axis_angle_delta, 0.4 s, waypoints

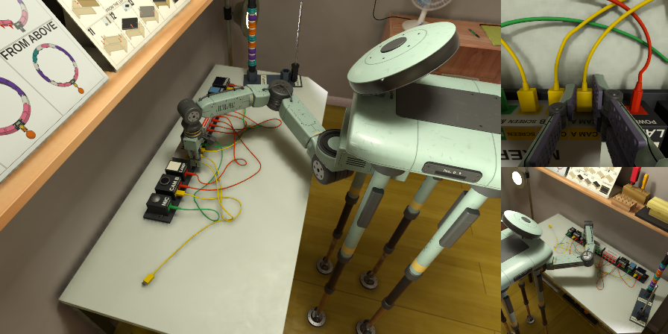R 743 -4 55, 1 0 -100, -8 100 0, 19. Base. Camera 267 786 984, 21 -65 -73, -95 -30 -1

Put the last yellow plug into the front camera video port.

position: -0.5 0.0 1.6; gripper: 3.3
